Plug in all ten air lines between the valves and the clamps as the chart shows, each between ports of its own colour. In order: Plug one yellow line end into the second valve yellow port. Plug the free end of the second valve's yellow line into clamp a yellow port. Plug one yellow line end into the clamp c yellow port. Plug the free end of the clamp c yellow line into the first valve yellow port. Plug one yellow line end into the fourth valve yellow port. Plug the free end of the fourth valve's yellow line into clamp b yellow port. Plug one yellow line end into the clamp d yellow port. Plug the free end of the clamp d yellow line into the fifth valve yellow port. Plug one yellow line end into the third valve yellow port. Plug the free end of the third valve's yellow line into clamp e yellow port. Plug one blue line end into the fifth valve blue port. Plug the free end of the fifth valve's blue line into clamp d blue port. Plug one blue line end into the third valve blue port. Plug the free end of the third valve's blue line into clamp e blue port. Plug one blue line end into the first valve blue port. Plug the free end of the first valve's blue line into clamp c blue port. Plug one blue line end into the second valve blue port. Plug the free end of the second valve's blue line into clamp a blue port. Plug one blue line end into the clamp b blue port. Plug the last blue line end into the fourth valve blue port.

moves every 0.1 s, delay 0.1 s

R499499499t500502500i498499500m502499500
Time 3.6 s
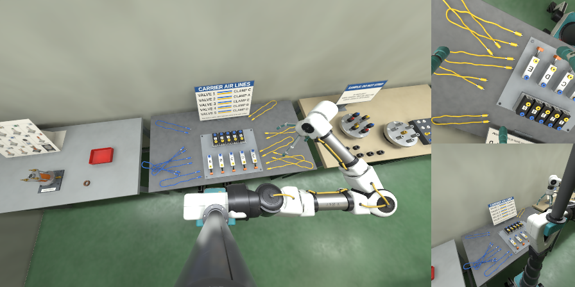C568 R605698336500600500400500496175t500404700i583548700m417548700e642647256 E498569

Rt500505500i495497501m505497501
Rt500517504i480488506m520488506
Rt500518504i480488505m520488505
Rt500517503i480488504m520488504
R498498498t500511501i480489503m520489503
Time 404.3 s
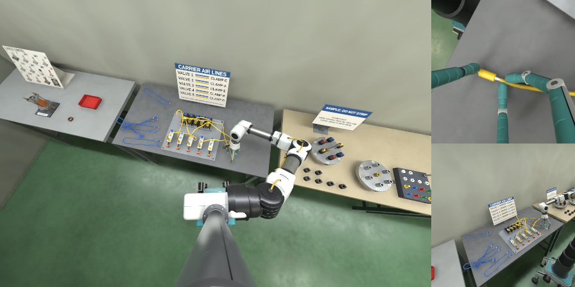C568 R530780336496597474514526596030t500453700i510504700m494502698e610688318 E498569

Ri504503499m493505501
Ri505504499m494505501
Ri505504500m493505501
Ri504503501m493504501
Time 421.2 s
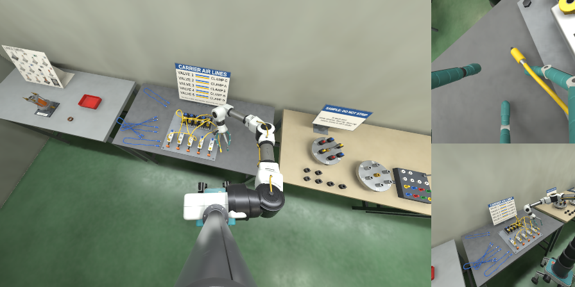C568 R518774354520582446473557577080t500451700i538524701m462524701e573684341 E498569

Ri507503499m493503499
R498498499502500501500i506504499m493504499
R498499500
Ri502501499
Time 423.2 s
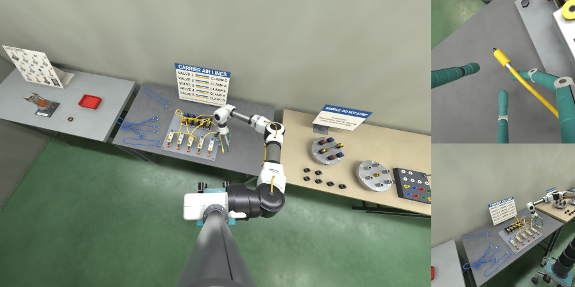C568 R518772354516588454470548582046t500452700i517510700m483510700e578683340 E498569

hold
hold
hold
hold
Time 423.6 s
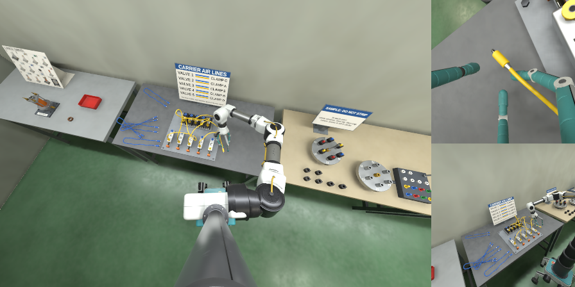C568 R518772354516588454470548582045t500452700i517510700m483510700e578683340 E498569

Rt500505500i495497501m505497501
hold
Ri494496500m506497500
Ri493496499m507496499
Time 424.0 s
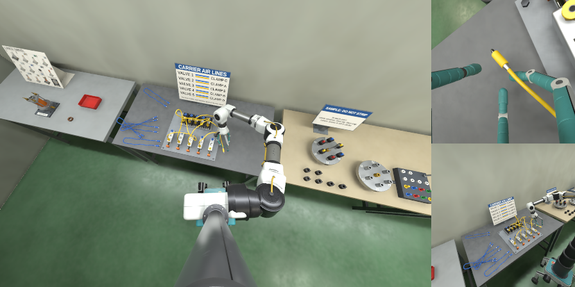C568 R518772354516588454470548582036t500457700i513508701m487507701e578683340 E498569

Ri493496499m507496499
hold
hold
hold
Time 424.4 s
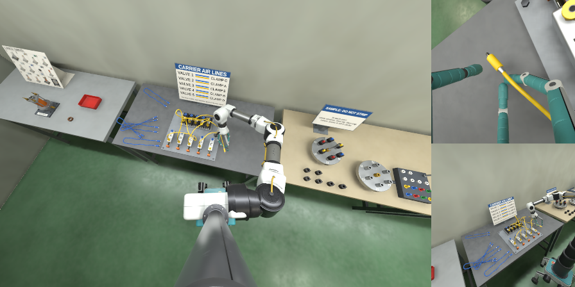C568 R518772354516588454470548582025t500457700i506504700m494503700e578683340 E498569

hold
hold
hold
hold
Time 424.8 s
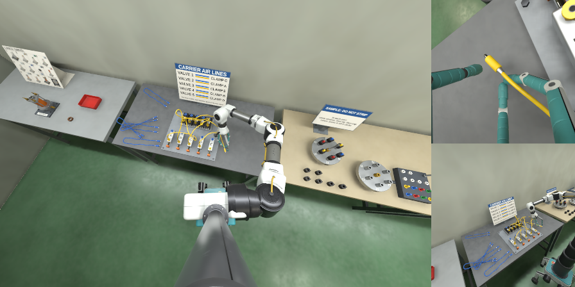C568 R518772354516588454470548582025t500457700i506504700m494503700e578683340 E498569

R499499499500501502500
R500498499500502505500
R500498499500503510500
R501498499499504513500
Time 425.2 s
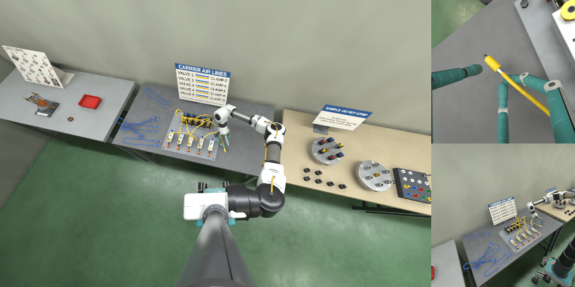C568 R518772354514588454470548583025t500457700i506504700m494503700e579683339 E498569

R501499498498505516500
R501499498497505518500
R501499498497505520500
R501499499497505520500
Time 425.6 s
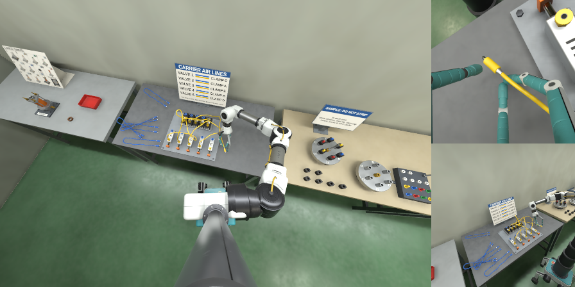C568 R517772353493587452465543583025t500457700i506504700m494503700e590686333 E498569

R501499498497505519500
R501499499498504517500
R501499499498503514500
R500500499498502510500
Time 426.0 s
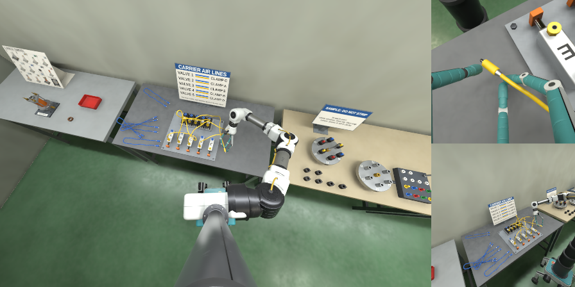C568 R516772353472582450461538584025t500457700i506504700m494503700e597690327 E498569

hold
R499499499
R499498499500501501500
hold
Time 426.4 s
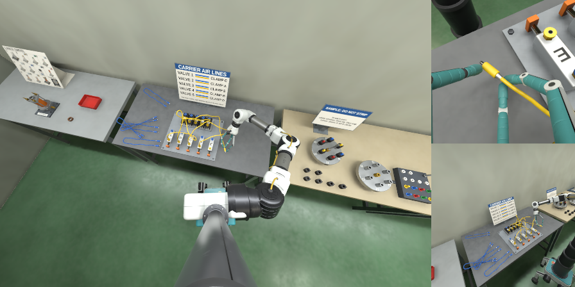C568 R515772353466579449459536584025t500457700i506504700m494503700e598691325 E498569

hold
hold
hold
hold
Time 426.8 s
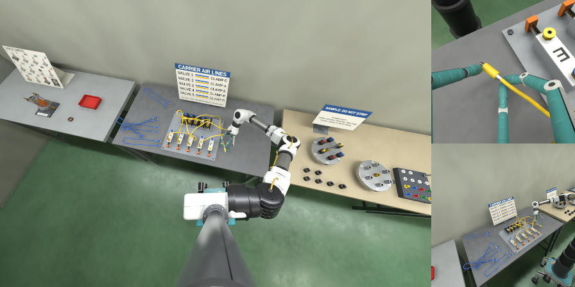C568 R515771353465579450460536584025t500457700i506504700m494503700e598691325 E498569

hold
hold
R498500499497499499500
R496500499494498499500
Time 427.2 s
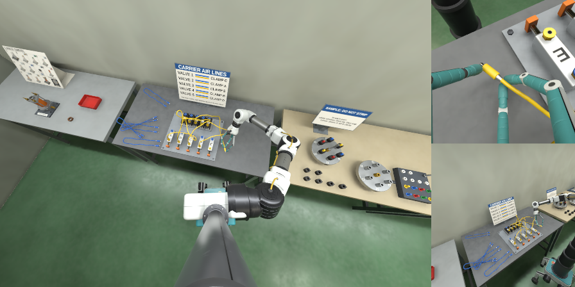C568 R515771353465579450460536584025t500457700i506504700m494503700e598691325 E498569

R494500500490498498500
R493500501486497498500
R491500502483497497500e458514516
R490500502482496496500e447530509
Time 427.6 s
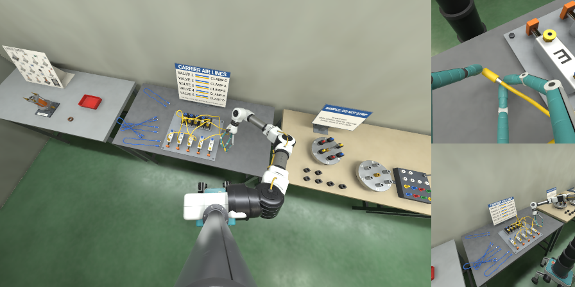C568 R514771353467574441458545579025t500457700i506504700m494503700e592693329 E498569

R489500501484497496500e443543499
R492500497487498496500e450542492
R495500494490499497500e465527493
R496499494492500496500e476508502
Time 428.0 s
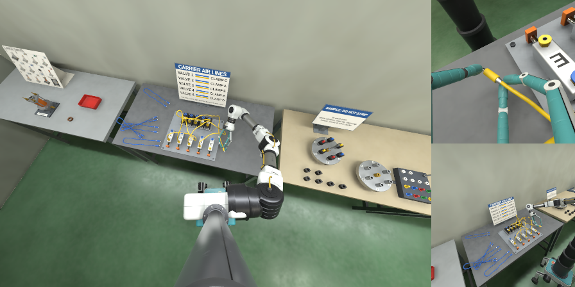C568 R512771352472561425458562566025t500457700i506503700m494503700e572707329 E498569

R497499496494500497500e486497506
Re492495506
hold
hold
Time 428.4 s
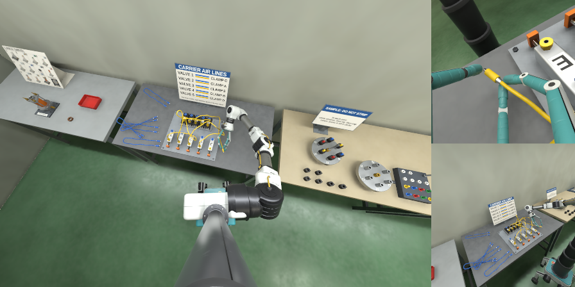C568 R511771351474556421460568562025t500457700i506503700m494503700e568707330 E498569

hold
Rt500507500
Rt500506501
Rt500506501
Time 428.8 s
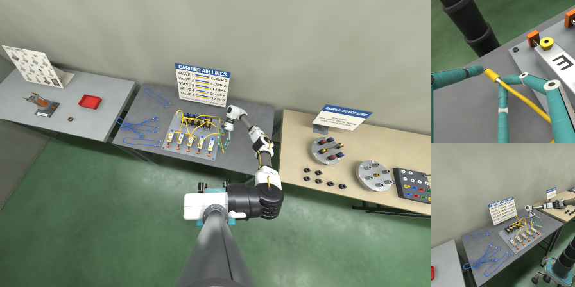C568 R511771351474556421460568562022t500461700i506503700m494503700e568707330 E498569

Rt500506501
Rt500507500
Rt500508500
Rt500508500
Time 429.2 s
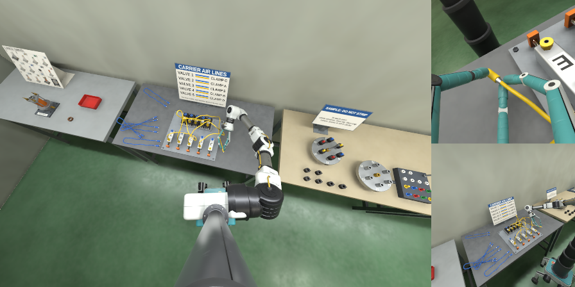C568 R511771351474556422460568562016t500471701i506503700m494503700e568707330 E498569

Rt500508500
Rt500508500
Rt500508499
Rt500509498
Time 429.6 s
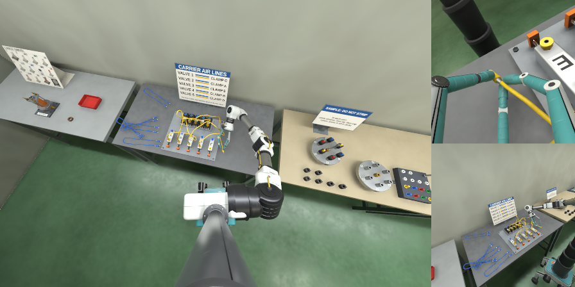C568 R511771351474556422460568562009t500481701i506504700m494504700e568707330 E498569

Rt500510498m501499499
Rt500510498m502498498
Rt500509498i499499498m503496497
Rt500501500i498498499m502498499
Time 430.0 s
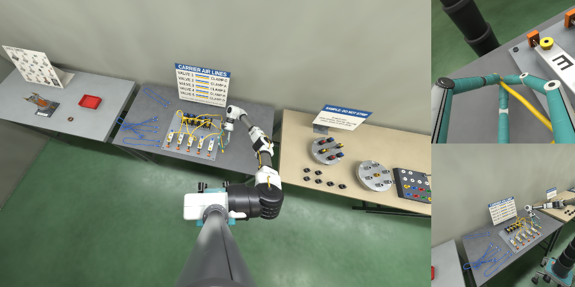C568 R511771351474556421460568562005t500490699i506504700m493506700e568707330 E498569

Rt500506498i490493496m510492496
R499494499t500512495i482489492m518488492
R499486499t500517492i477486488m524485488
R499478499t500517493e509491504
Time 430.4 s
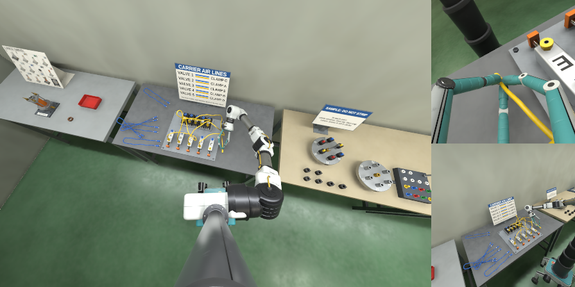C568 R511769351474556422460568562002t500489699i504502699m495505699e569707330 E498569

R499474498e512488505
R499478498i478488489e509489505
R499486498t500512496i484492493m510489494e505493503
Re501497502
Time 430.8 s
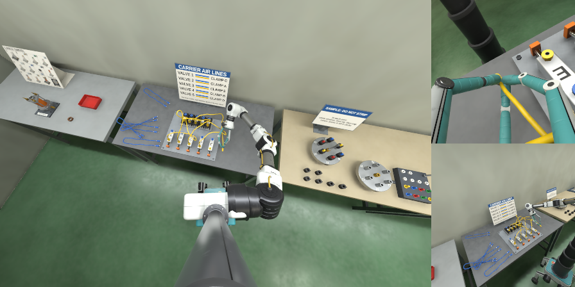C568 R511762351474557422460568562001t500489699i505501699m500505698e573704331 E498569

hold
hold
R499499499500499500500
hold
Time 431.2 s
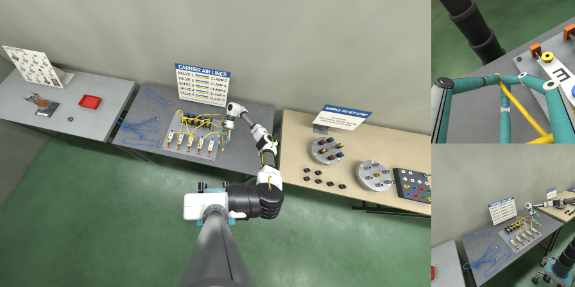C568 R511762351474556422460568562002t500489699i505501699m499506698e573703331 E498569

hold
hold
hold
hold
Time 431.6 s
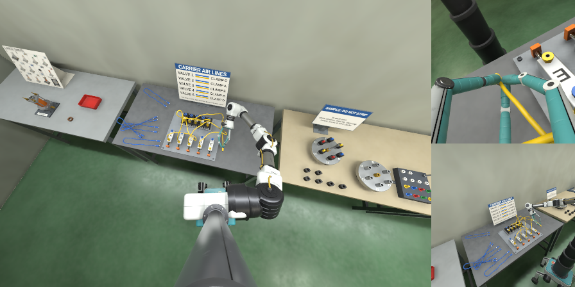C568 R511762351475556421459568561002t500489699i505501699m499506698e573703331 E498569

hold
hold
hold
R498499498501500497500
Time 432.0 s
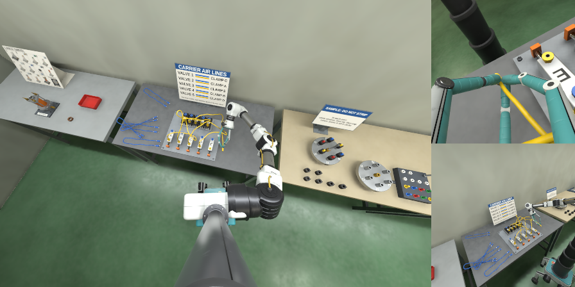C568 R511762351475556421459568561002t500489699i505501699m498506698e573703331 E498569

R498499498502501494500e502494503
R497499498503501490500e503489506
R497499499503502486500e501484510
R496500499503502483500e497481513
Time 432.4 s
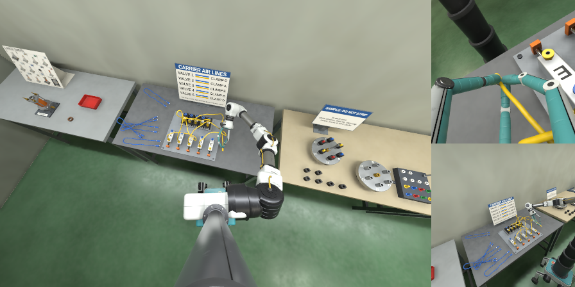C568 R511762351478560423465569563002t500489699i505501699m499506698e573702332 E498569

R495500499502501480500e489480515
R495501499501501479500e483480516
R494501499500501478500e476482516
R495502499498501479500e472483515
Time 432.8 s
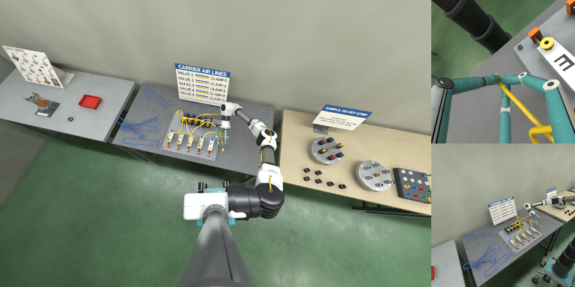C568 R510764351494565424486575565002t500489699i505501699m499506698e569694338 E498569

R495501499497500482500e469486513
R497501500497499485500e471490510
R497500500498499489500
hold
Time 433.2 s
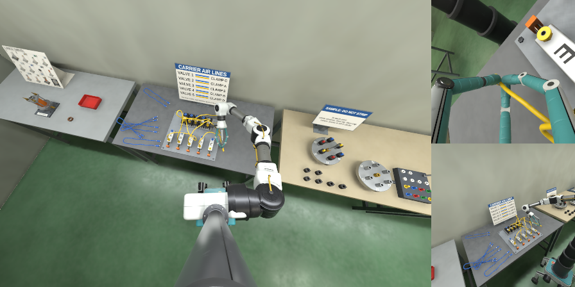C568 R510764351506562422500578562002t500489699i505501699m499506698e559690342 E498569

hold
R500499498500500499500
hold
hold
